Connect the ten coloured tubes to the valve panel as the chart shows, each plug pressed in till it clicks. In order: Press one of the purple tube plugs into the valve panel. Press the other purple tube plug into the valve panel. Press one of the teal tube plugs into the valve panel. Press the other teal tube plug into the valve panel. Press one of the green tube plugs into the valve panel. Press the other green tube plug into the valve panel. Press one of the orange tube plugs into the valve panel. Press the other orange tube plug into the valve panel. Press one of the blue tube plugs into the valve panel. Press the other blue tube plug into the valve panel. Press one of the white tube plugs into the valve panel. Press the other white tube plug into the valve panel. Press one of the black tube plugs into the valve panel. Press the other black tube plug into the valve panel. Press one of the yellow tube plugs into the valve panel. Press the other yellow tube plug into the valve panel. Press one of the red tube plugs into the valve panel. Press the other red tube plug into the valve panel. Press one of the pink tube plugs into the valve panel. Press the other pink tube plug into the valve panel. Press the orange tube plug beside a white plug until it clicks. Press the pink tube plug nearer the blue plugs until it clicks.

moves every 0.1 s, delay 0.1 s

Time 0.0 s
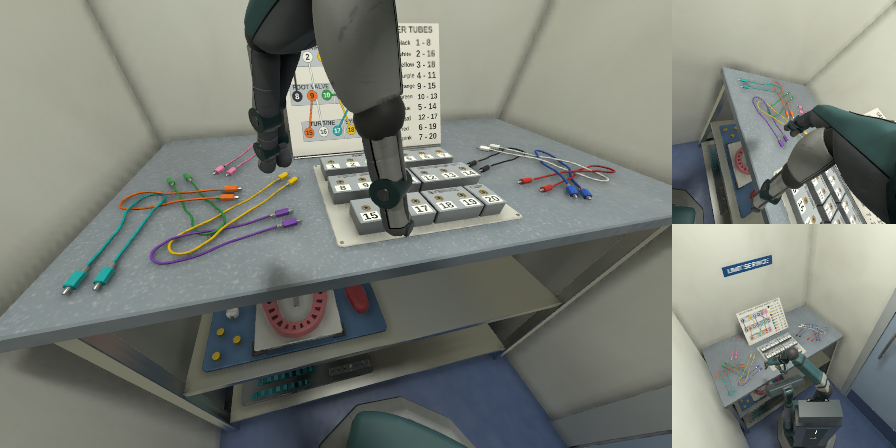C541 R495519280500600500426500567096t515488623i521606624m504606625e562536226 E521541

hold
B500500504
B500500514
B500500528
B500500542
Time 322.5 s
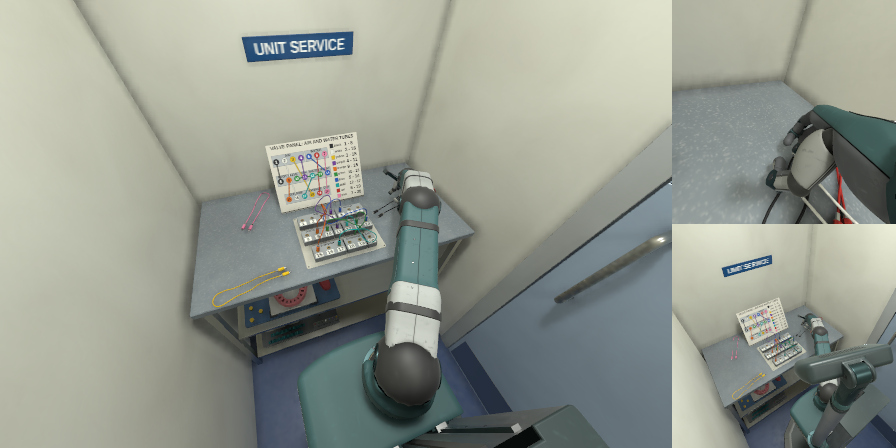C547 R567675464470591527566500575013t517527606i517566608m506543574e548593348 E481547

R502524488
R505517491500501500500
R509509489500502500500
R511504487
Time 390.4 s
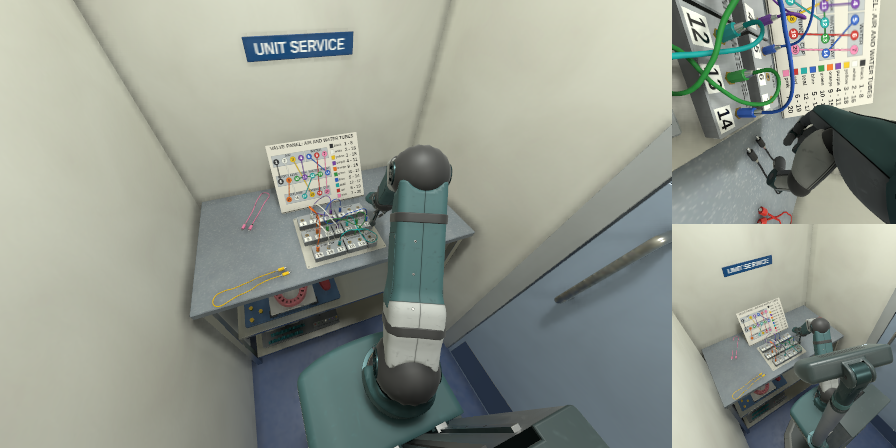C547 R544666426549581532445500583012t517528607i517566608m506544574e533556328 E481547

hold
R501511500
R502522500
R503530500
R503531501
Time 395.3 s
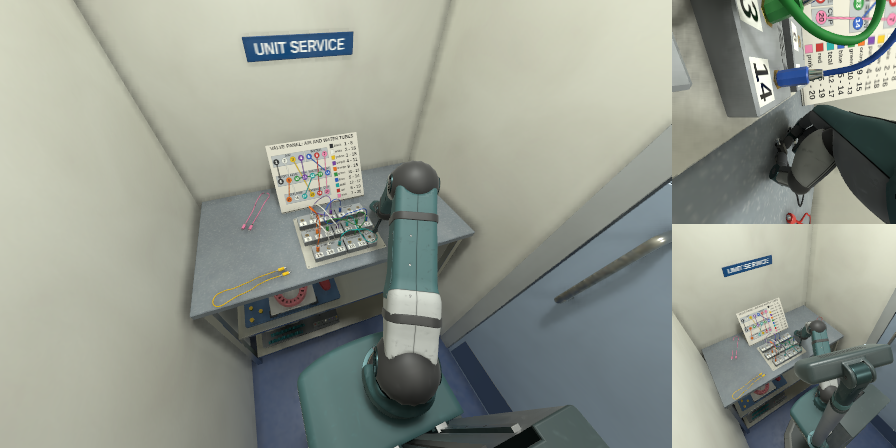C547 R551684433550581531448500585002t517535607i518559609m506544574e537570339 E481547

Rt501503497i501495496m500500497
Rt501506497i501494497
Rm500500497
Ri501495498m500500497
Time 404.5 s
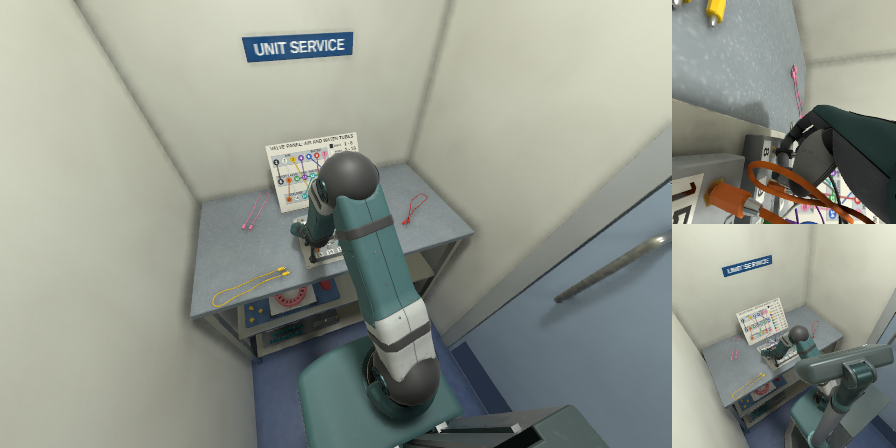C547 R467674397523577560408496540001t515535606i518557609m506545563e502554320 E481547

R501510499
hold
R501506500
hold
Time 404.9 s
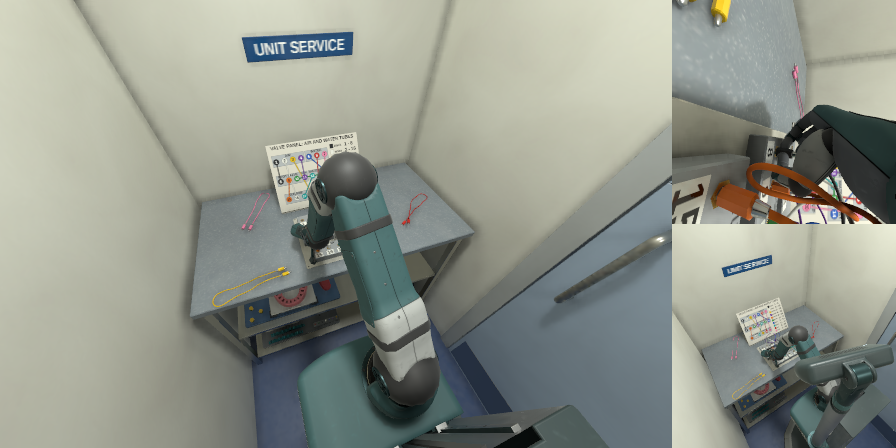C547 R467675396523577560408496540001t516535606i518557609m506545563e502555321 E481547

hold
R501503500
R501501500
R501500500t504516491i504485489m500499502
Rt502503497i501498495m500498507
Rt502494501i500507498m500500508
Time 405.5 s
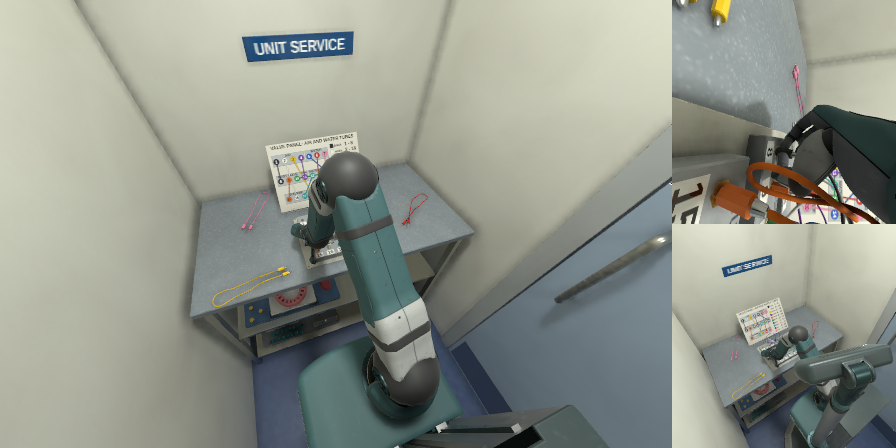C547 R468675396523577559408497540001t516535606i518557609m506545564e502555320 E481547

Rt501492501i499509499m500500506
R500500500t501491501i499509500m500500506
Rt500496500i499504501m500500504
Rm500500505
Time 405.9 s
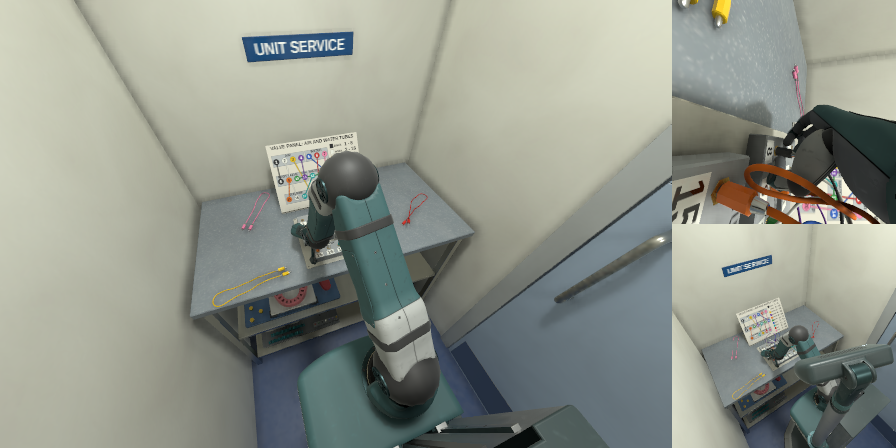C547 R468675396523577560408497540012t518528607i518566607m506544570e502555320 E481547

Rt500501500m500500506
Ri500499500m499500506
hold
Rm499501504
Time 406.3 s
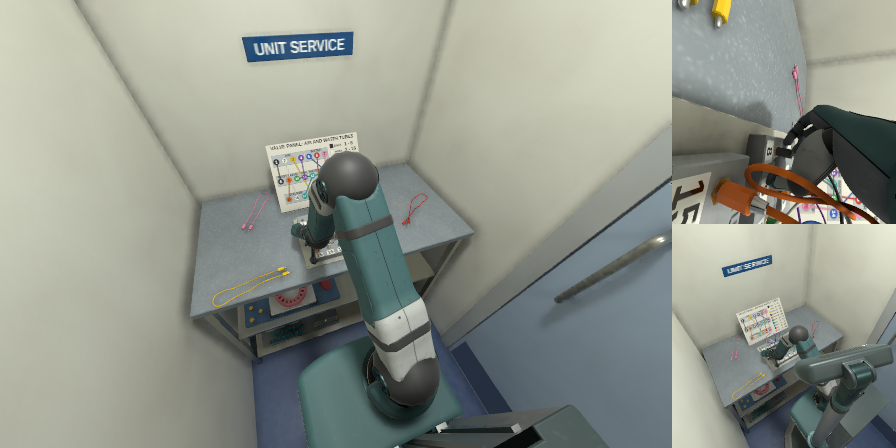C547 R468675396523577560408496540012t518528606i517566608m506543575e502555320 E481547

hold
R499500500m500501503
R497491493500499500500
R494480486500497500500
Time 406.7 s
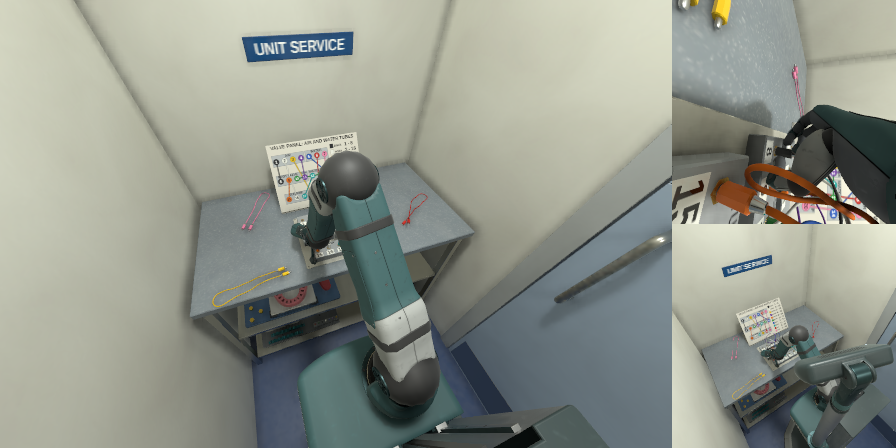C547 R468674395523577560408496539011t518528606i517566608m506543577e502554320 E481547

R493466483500497500500m501500500
R494455485500498500500m500500498
R497446491
R501441498m500500498
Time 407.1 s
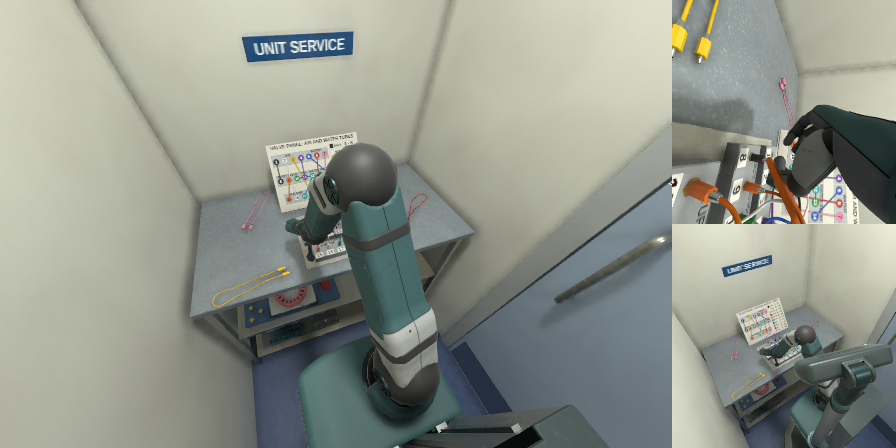C547 R465659389520577561407496536011t518528606i517566608m506544576e506546309 E481547

R513444508499503499500m500500498
R526454517499506499500
R541473526500510500500
R550490532500512500500
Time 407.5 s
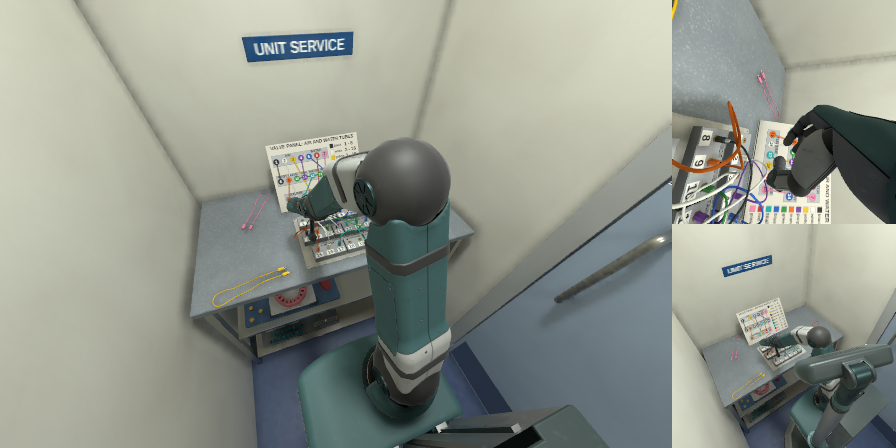C547 R472638393524577559409497541011t518528606i517566608m506544574e515537295 E481547

R555499535500513499500
R557500535500512499500
R557500535500512499500
R558501535500512499500
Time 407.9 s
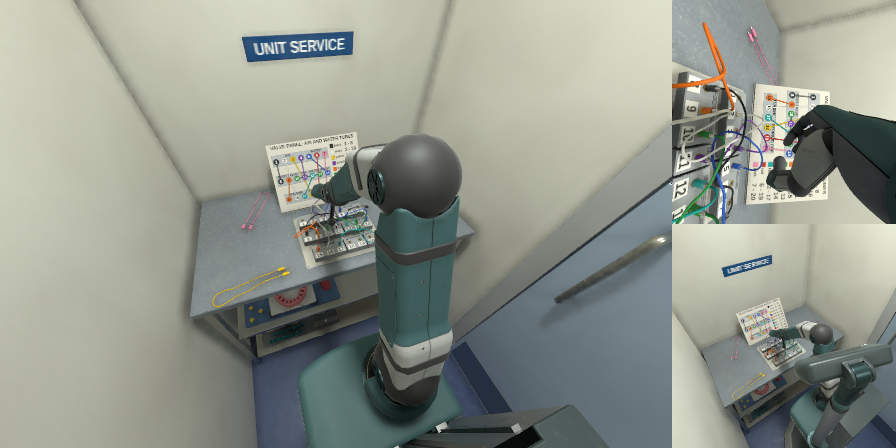C547 R494637407535577553418498557011t518528606i517566608m506544574e519538299 E481547

R558501535500512499500
R558501535500511499500
R558501535500511499500
R558501534500510499500
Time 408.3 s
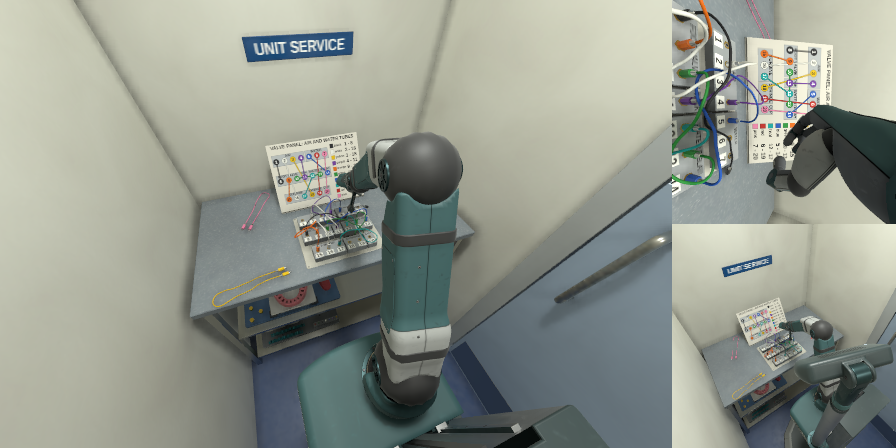C547 R517637421543577546428499569011t518528606i517566608m506544574e524541307 E481547

R558502534500510499500
R556506533500509499500
R547522528500507499500
R535540521501505499500
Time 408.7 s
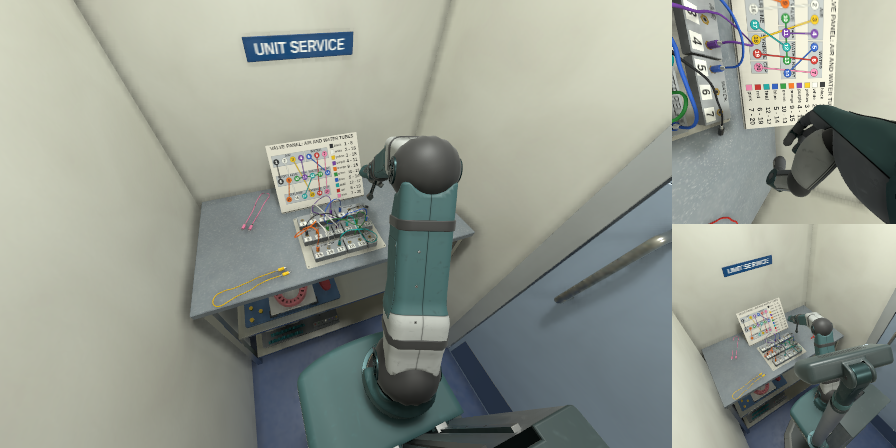C547 R539638435550577539438500578011t518528606i517566608m506544574e530547317 E481547

R520553512501503500500
R508557504
R502548500
R500534499
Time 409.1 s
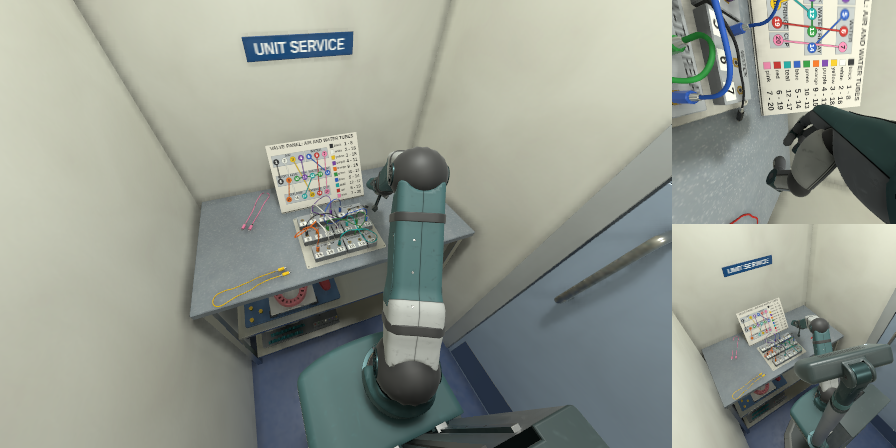C547 R546659439552577537441500581011t518528606i517566608m506544574e533558329 E481547

R500517499
R499507499
hold
hold
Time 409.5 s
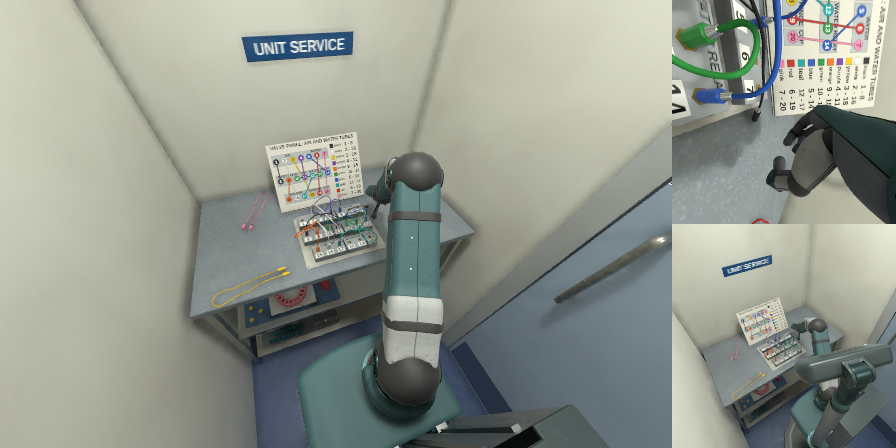C547 R546666439552577538441500581011t518528606i517566608m506544574e534562334 E481547

R490505505498500502500
R480510510497501505500
R473516513495501507500
R472519513495502507500
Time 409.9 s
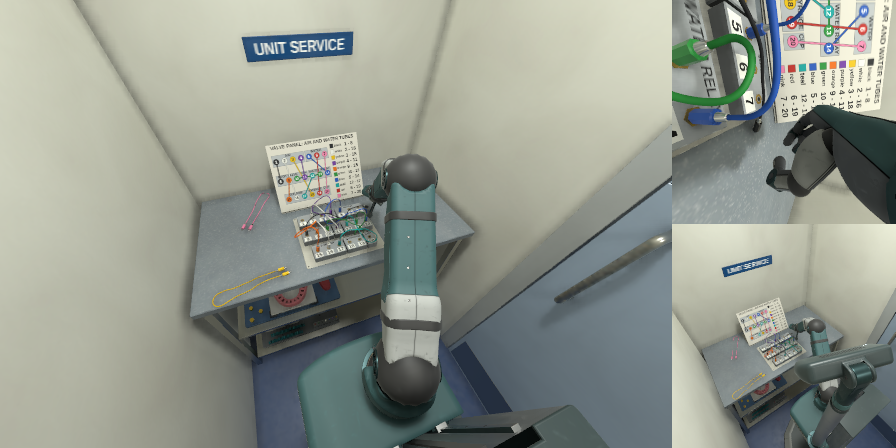C547 R541669441548580535442500581011t518528606i517566608m506544574e532564335 E481547

R479521510496501505500
R487522506498501503500
R494521502
R497518500
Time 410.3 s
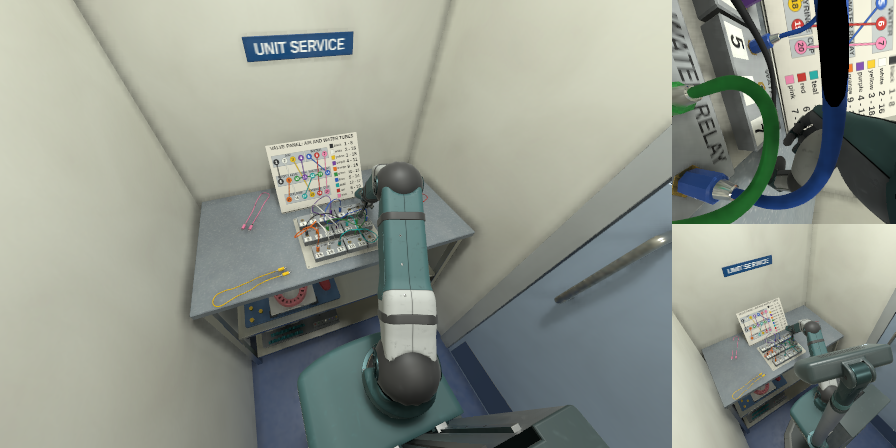C547 R533678444543585530443500582011t518528606i517566608m506544574e529572341 E481547

R499511500
hold
hold
Rt500505500i501495500
hold
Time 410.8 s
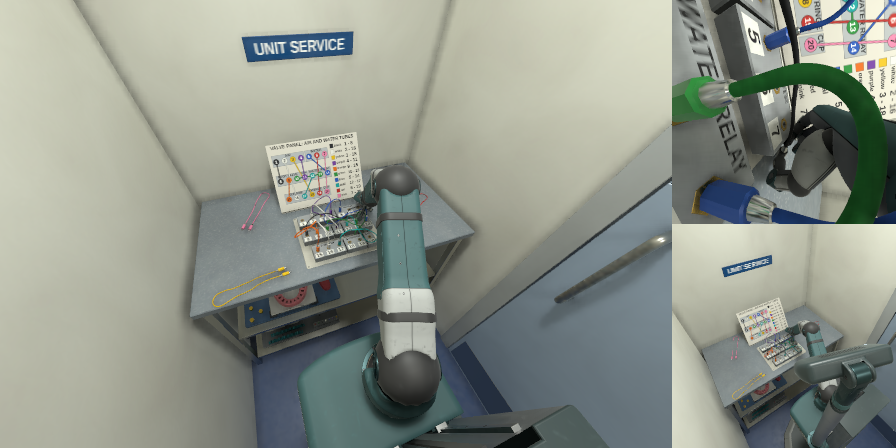C547 R533682444543585530443500582011t518528606i517566608m506544574e529575342 E481547

Ri501495500
Ri500495500
Rt500501500i500495500
Rt500501500i500495500
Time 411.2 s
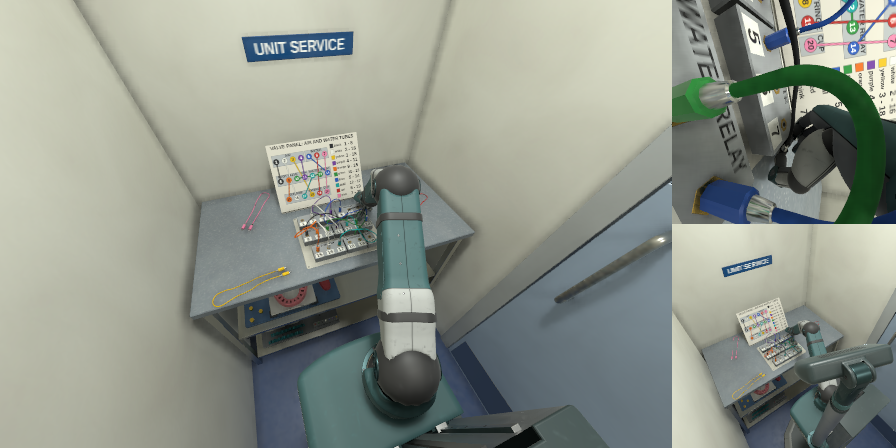C547 R533682444543585530443500582004t518533607i518560608m506544574e529575342 E481547

Rt500499499i500499499
Rt501502498i501498498m500500498
Rt501505497i501496497m500500497
Ri501495497m500500497
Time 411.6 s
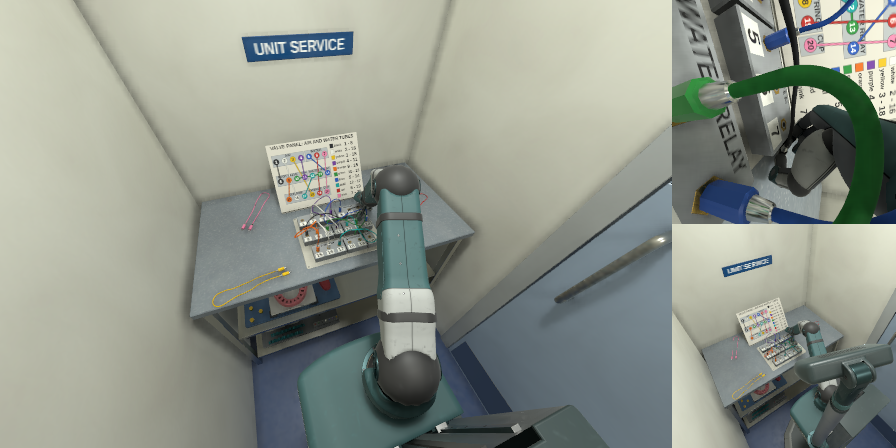C547 R533682444543585530443500582004t518532606i518558608m506544574e529575342 E481547

Rt500506498i501494497m500500497
Ri501493497m500500497
Rm500500497
Rm500500497
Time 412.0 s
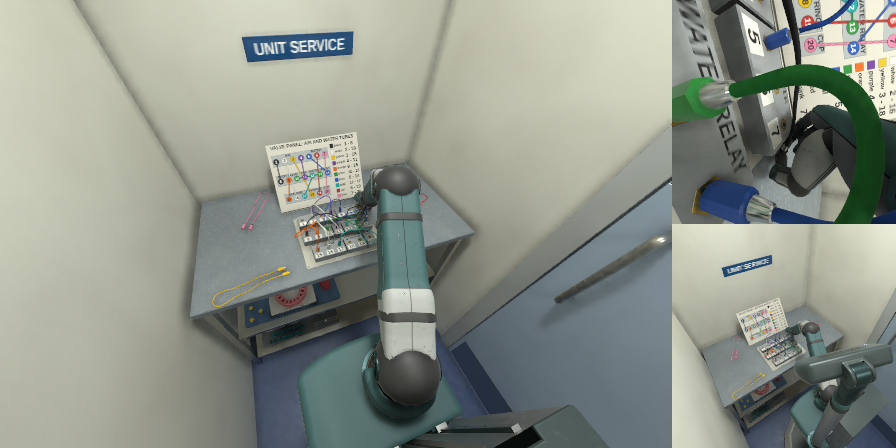C547 R533682444543585530443500582002t518534606i519558608m506544570e529575342 E481547

Rm500500497
R500498500t501507497i502492496m500500497
R499486499t501509495i502490494m500500497
R498472498t501510495
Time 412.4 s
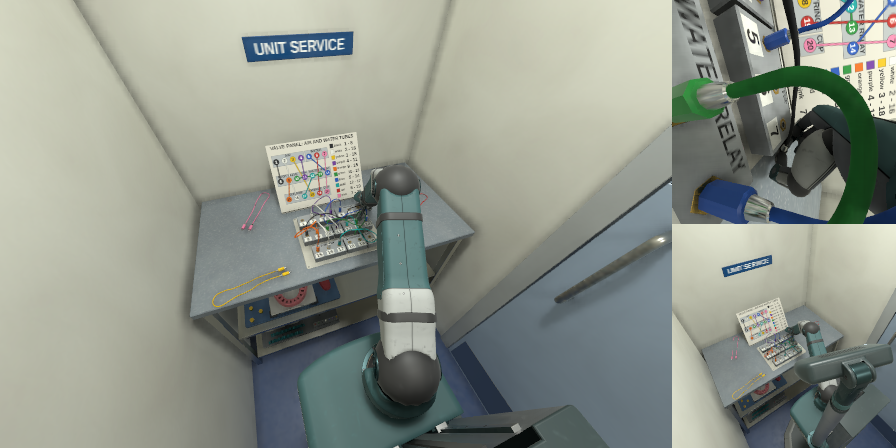C547 R533681444543585530443500582002t518534606i519557608m506544566e529575342 E481547

R497455498500499500500i502489493m500501498
R497444498
R497438497
R496436497m500501499
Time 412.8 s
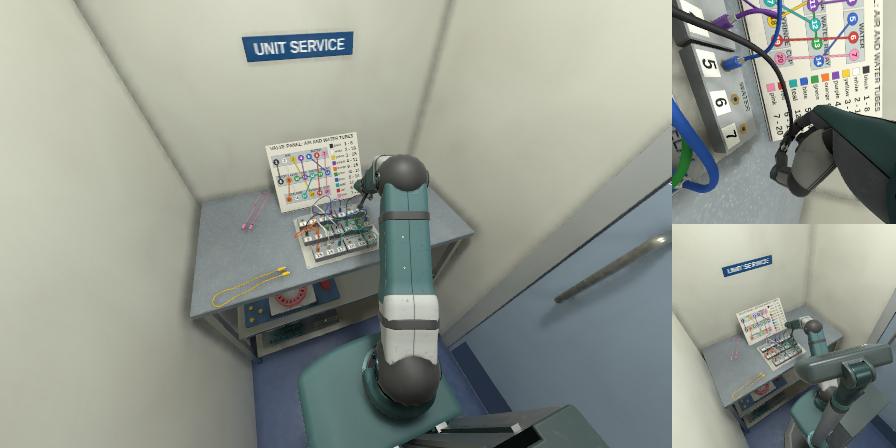C547 R532662443543585531442500582001t517535605i520557608m506545563e529565336 E481547

R495436496500500501500
R490440495500501503500
R476452490499506510500
R460466486498511519500
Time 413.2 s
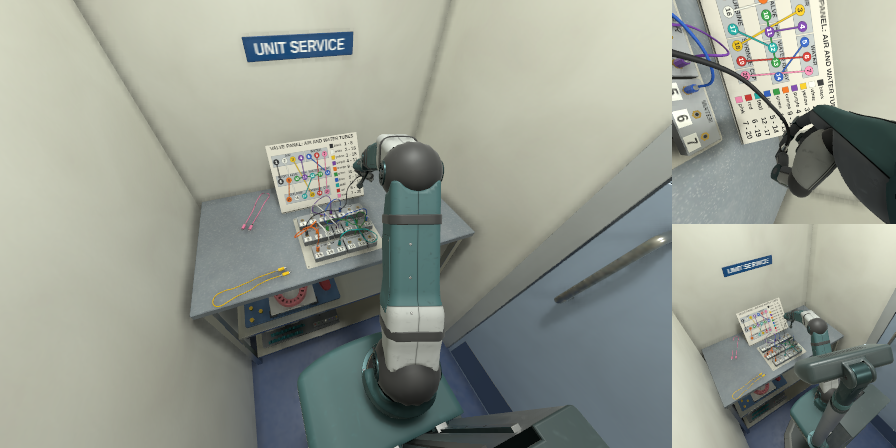C547 R528636441541586531443497582001t516535605i521557608m506545563e528553325 E481547

R450483482498515524500
R445493480497517527500
R443499480496518528500t504509497i500488493
R442500480495518528500
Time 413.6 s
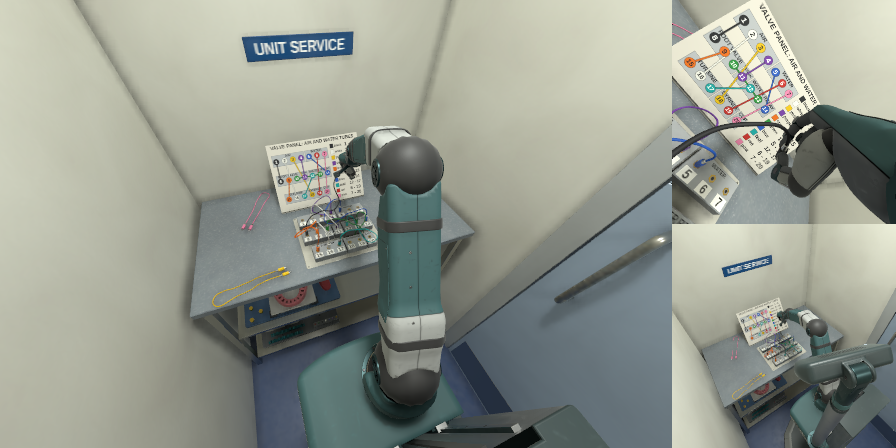C547 R507630433514597521466485593001t516535605i521557608m506545563e523547317 E481547

R441500479494517527500
R441500479494517527500
R442500479493517527500
R443503479492516526500
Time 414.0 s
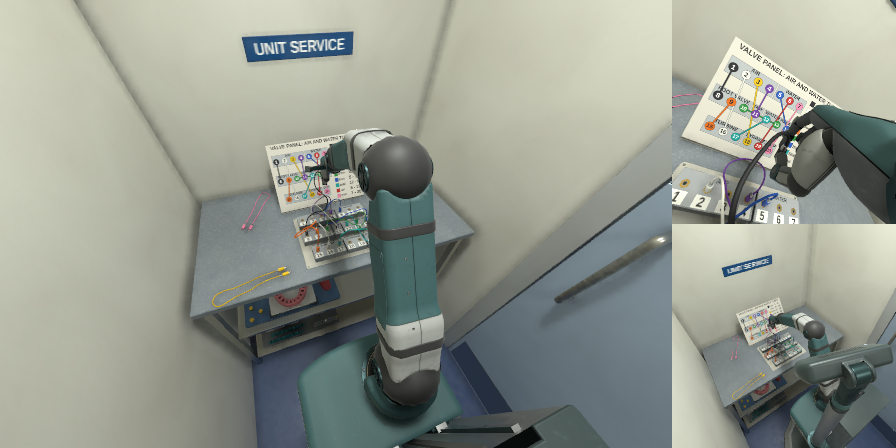C547 R482630424479597514496485599002t517534606i521557609m506545563e518545313 E481547

R448513481492514523500
R456525484493512519500
R472537490495508513500
R487545495
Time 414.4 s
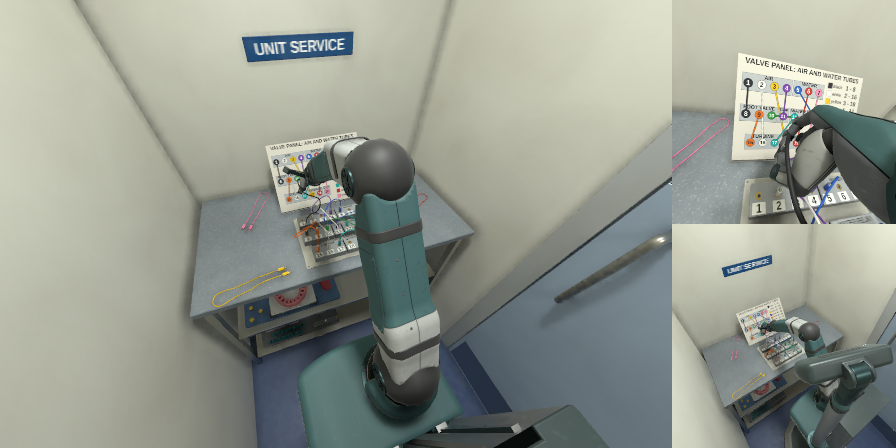C547 R461636417453588510518498598002t517534606i521557609m506545563e512546312 E481547

R496550498t501511495
R498549499
R499540499
R500529500
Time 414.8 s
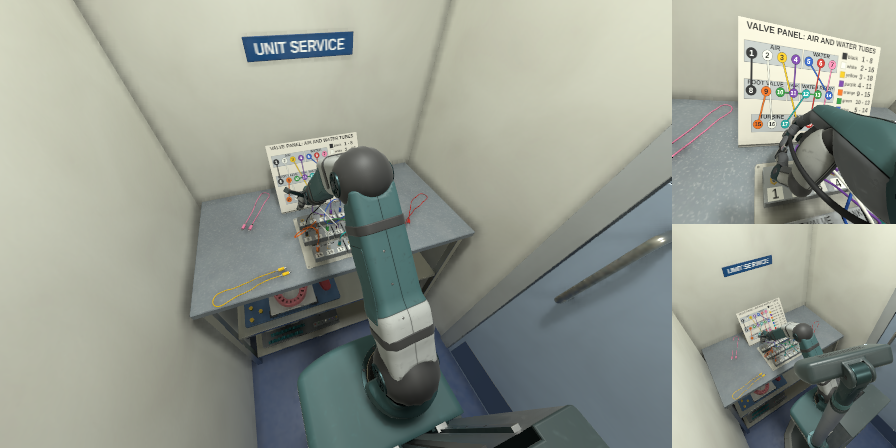C547 R459657416451587510520500598001t516535606i521557609m506545563e508553320 E481547

R501516500t503509496i500490494
Rt502506498i499493496
Rt502505498
Ri499494496
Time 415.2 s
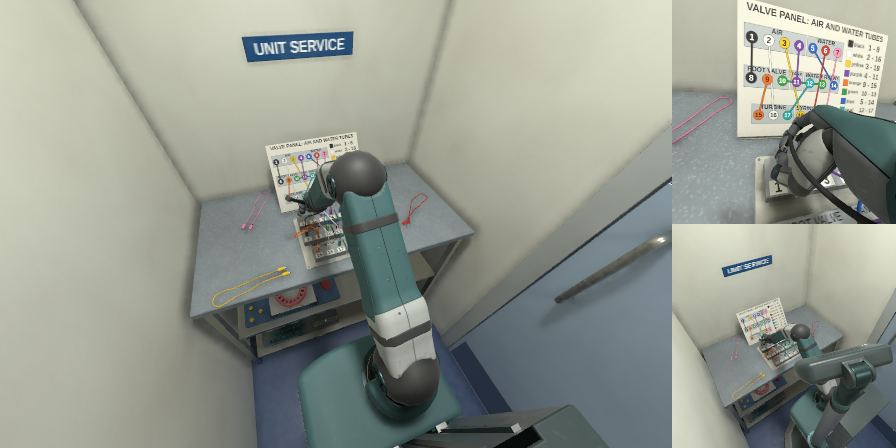C547 R459662416451587510519500598002t516535606i520557609m506545563e506557324 E481547

R501501500
R501509500501500500500i501494497
R502518500502500500500t501505498
R502522500
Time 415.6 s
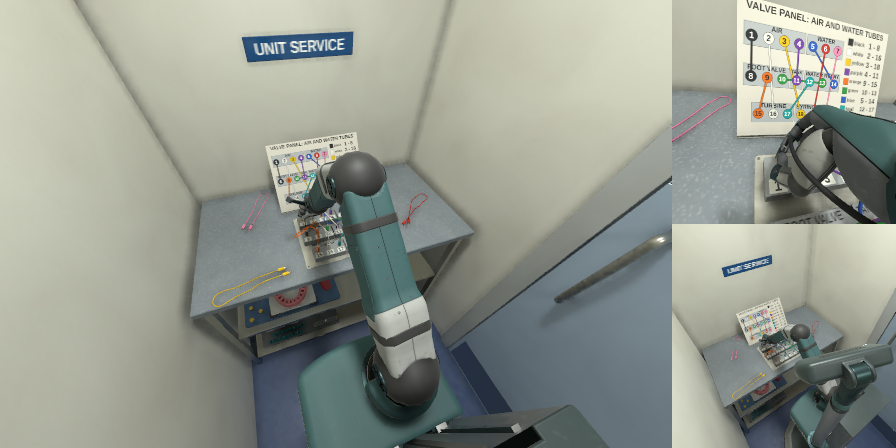C547 R460665416451587510519499598002t517534606i518557609m506545563e506557325 E481547

R502520500501500500500
R502515500501500500500
R501510500
R498505500
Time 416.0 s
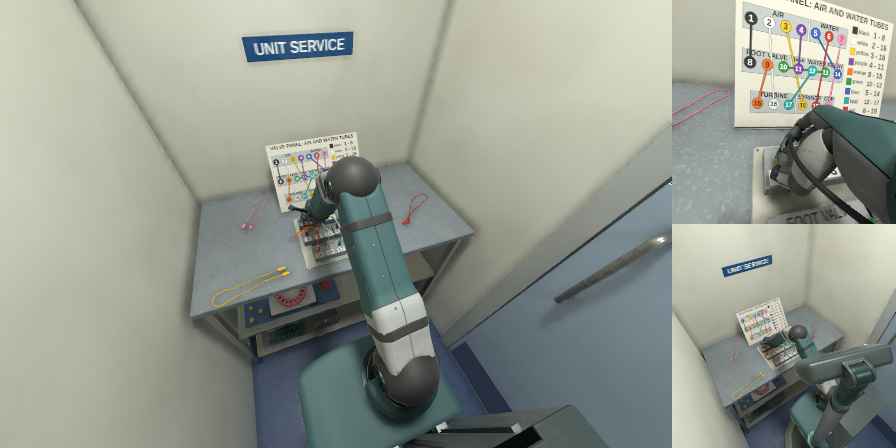C547 R460672416451586512519497598002t517534606i519557609m506545563e505561328 E481547

R496503501500499500500
Ri501493496
Rt501506498
Rt501507497i501492495
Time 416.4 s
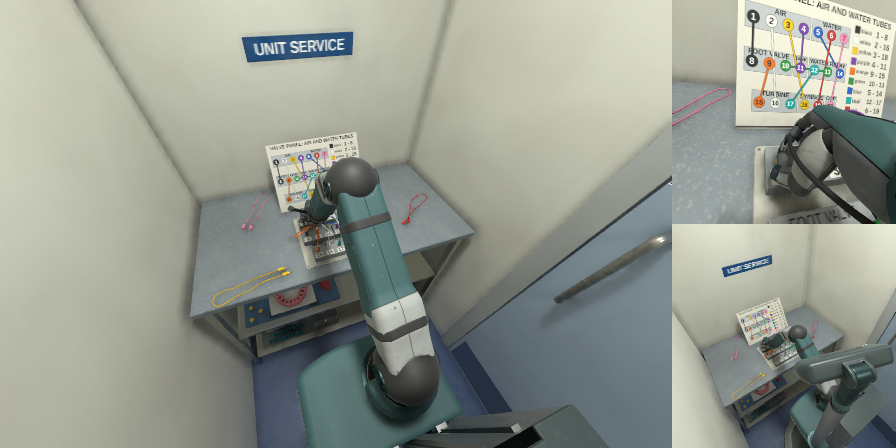C547 R459673417451587512518497598002t517534606i519557609m506545563e504562329 E481547

hold
Rt502509496i502490494
R498501500500498498500t503515492i504485490m500499502
R498501500500497497500t504522486i505479484m500499501
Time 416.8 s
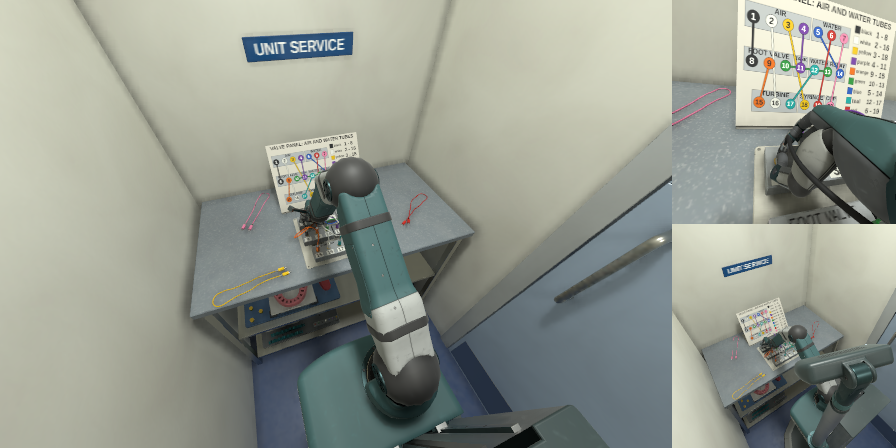C547 R459673417451587512518497598002t517534606i518557609m506545563e504562329 E481547

R498502501500497497500
R498504500i505478484
R499505500m500501499
R499507500
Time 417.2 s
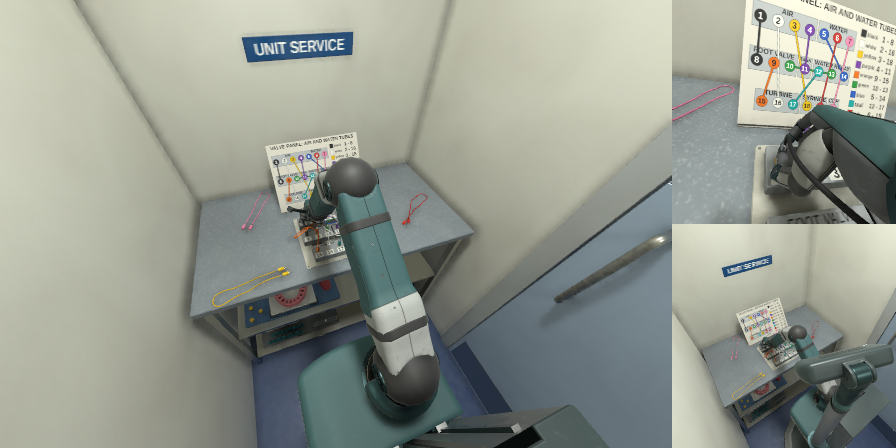C547 R459673417454588510515496599001t517535606i519557609m506544564e504562329 E481547

R499509500
R499510499
R499511499
R499512499
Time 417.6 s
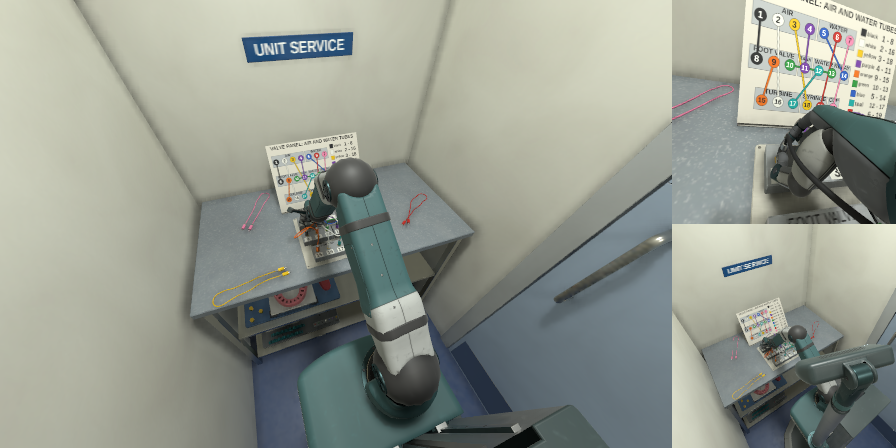C547 R459674417454588511515496599002t517535606i519557609m506545563e504563330 E481547

hold
hold
hold
R499504499
R499501499t504522487i505478484
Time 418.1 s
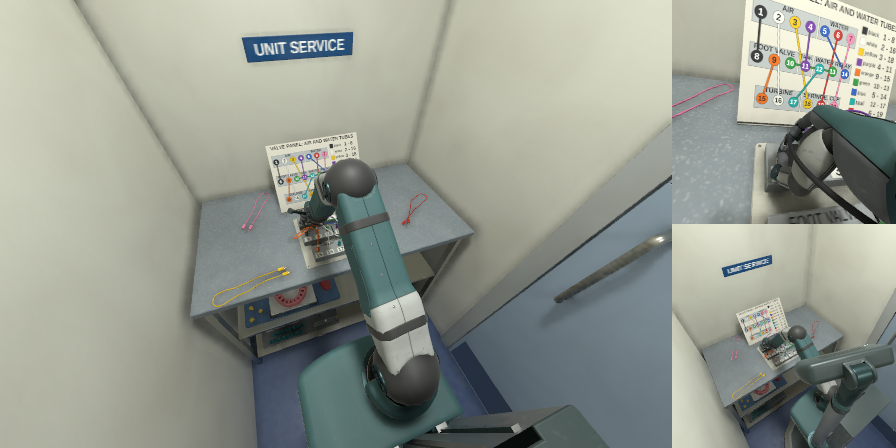C547 R459674417454588511515496599002t517535606i519557609m506545563e503564330 E481547

R499500499t503516492i503484489m500499502
Rt502504498i501498496m500498507
Rt501494500i499507498m500499507
Rt501493501i499509499m500498508
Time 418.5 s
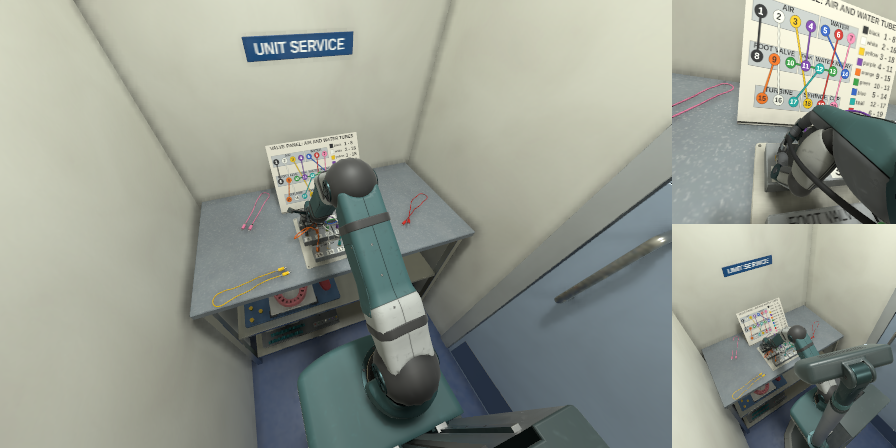C547 R459674416454588510515496599001t517535606i519558608m506544567e504563330 E481547

Rt500491502i498509500m500500506
Rt500496501i499504500m500499503
Rt500499500m500501502
Ri500499500
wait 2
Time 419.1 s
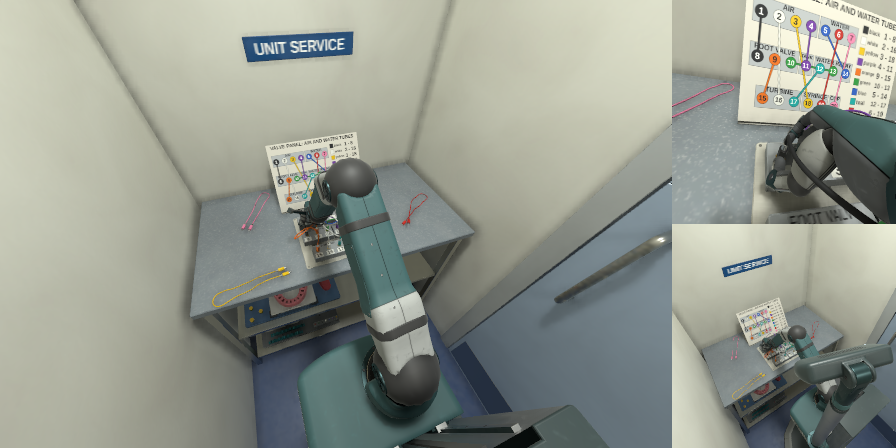C547 R459674416454588510515496599012t517528607i517566607m506544574e504563330 E481547

R506488499500501500500
R512474497500502500500
R514459497500502500500
R512450497500502500500
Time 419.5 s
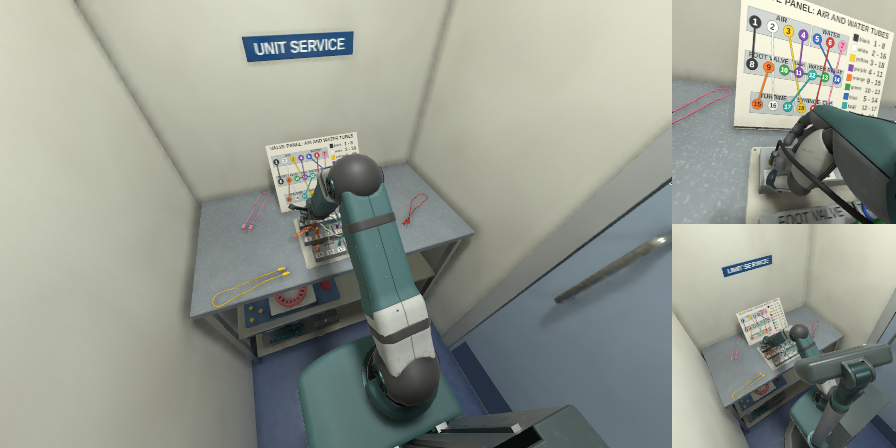C547 R462667415454588511516496599012t517528607i517566608m506544574e506559327 E481547

R507441499
R502437498
R498437489500496497500
R495445477500492493500
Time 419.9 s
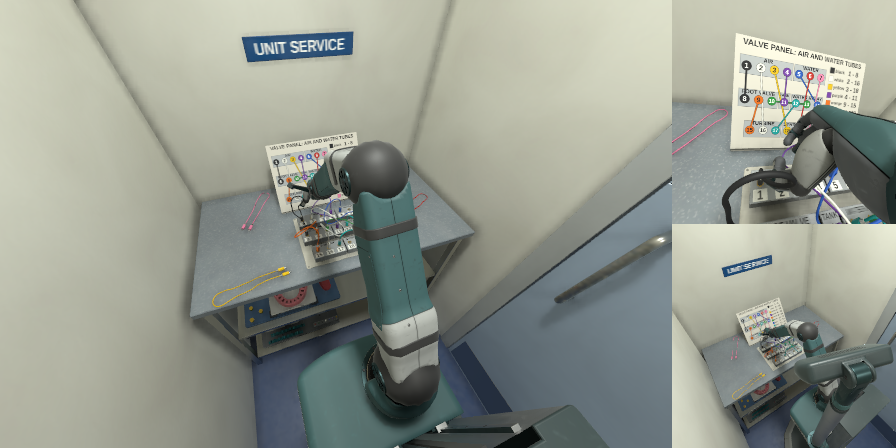C547 R465643414454588512517496598012t517528607i517566608m506544574e511548315 E481547

R491464458500485489500
R488483444500479485500
R486495436501475483500
R485501434501474483500
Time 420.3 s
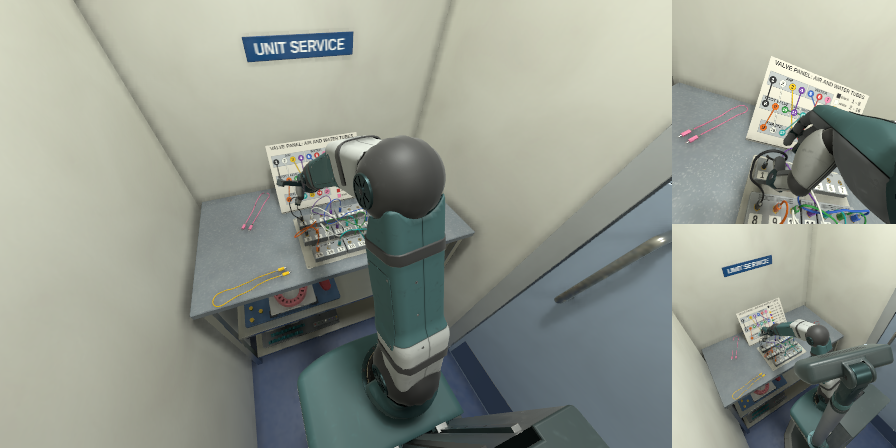C547 R462630396469595504493494600012t517528607i517566608m506544574e515538299 E481547

R486513436501474484500
R487526442501476486500
R488543454501480489500
R490555465501484492500
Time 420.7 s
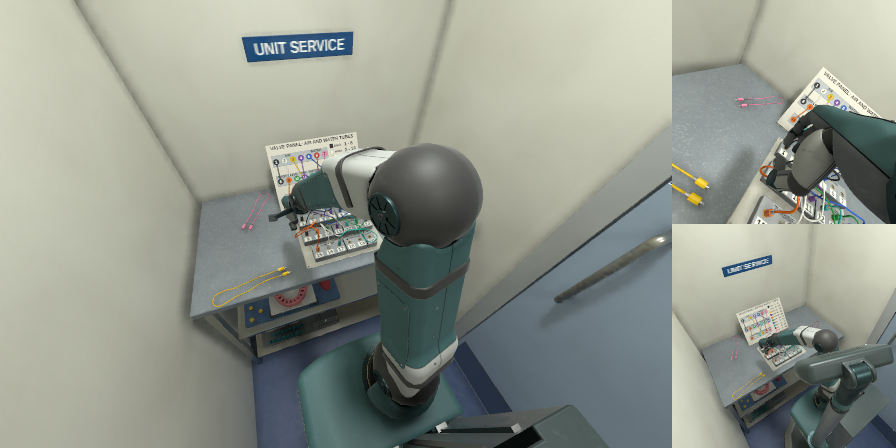C547 R459637371489599499458496591012t517528607i517566608m506544574e518534287 E481547

R492561472500487494500
R493558475500489495500
R495546480501492496500
R496533486501494498500
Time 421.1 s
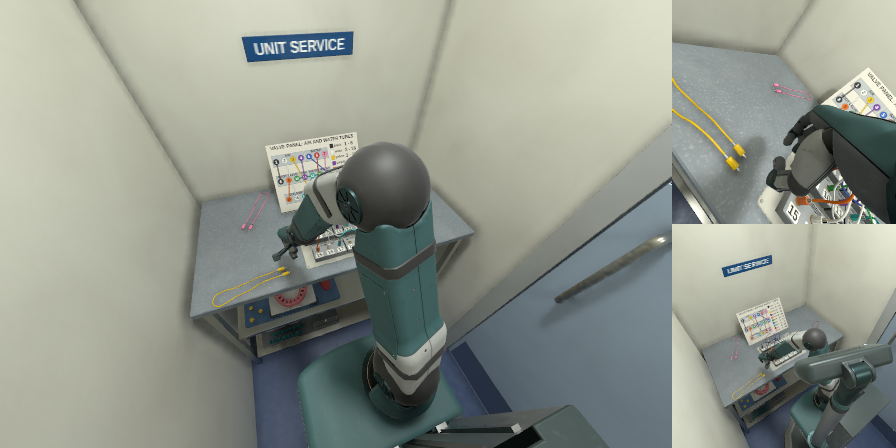C547 R457661360499600499442500582012t517528607i517566608m506544574e510538294 E481547

R498517492500497499500
hold
hold
hold
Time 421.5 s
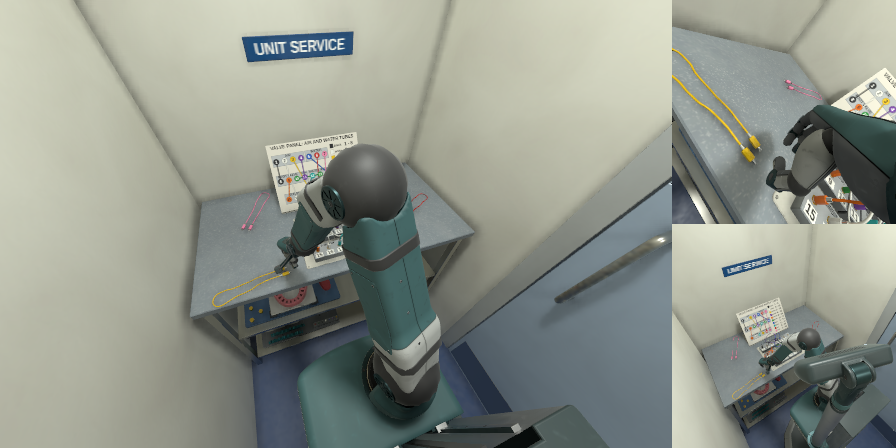C547 R456667357500600500439500580012t517528607i517566608m506544574e506541299 E481547

R502512499501497499500t500499500i500501500
R504524497503495497500
R505532497503494497500
R505533497503495497500
